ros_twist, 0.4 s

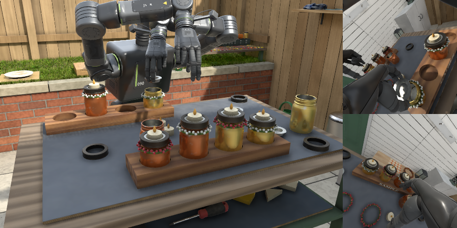R 570 -122 1078, 2 -1 -100, 88 -48 2, 96, tips 15 -11 124, 24 104 125, 6 105 125, -10 40 65, -22 39 60. L 352 -129 1022, 1 -1 -100, -75 66 -2, 58, tips 14 -8 124, 25 -81 126, 6 -82 125, -10 -41 61, -21 -40 55. Base. Camera 1267 -720 1290, -75 56 -36, 60 80 0

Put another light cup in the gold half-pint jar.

right_twist: {linear: {x: 0.000, y: 0.000, z: 0.000}, angular: {x: 0.00, y: 0.00, z: 0.00}}
right_gripper: {position: 0.096}
right_thumb: {thumb_x: 0.000, thumb_y: 0.000, thumb_z: 0.000}
right_index: {index_x: 0.000, index_y: 0.000, index_z: 0.000}
right_middle: {middle_x: 0.000, middle_y: 0.000, middle_z: 0.000}
right_ring: {ring_x: 0.000, ring_y: 0.000, ring_z: 0.000}
right_little: {little_x: 0.000, little_y: 0.000, little_z: 0.000}
left_twist: {linear: {x: 0.002, y: -0.006, z: -0.067}, angular: {x: 0.00, y: 0.00, z: 0.00}}
left_gripper: {position: 0.044}
left_thumb: {thumb_x: 0.003, thumb_y: 0.000, thumb_z: 0.000}
left_index: {index_x: 0.000, index_y: 0.000, index_z: 0.000}
left_middle: {middle_x: 0.000, middle_y: 0.000, middle_z: 0.000}
left_ring: {ring_x: 0.000, ring_y: 0.000, ring_z: 0.000}
left_little: {little_x: 0.000, little_y: 0.000, little_z: 0.000}
cmd_vel: {linear: {x: 0.000, y: 0.000}, angular: {z: 0.000}}
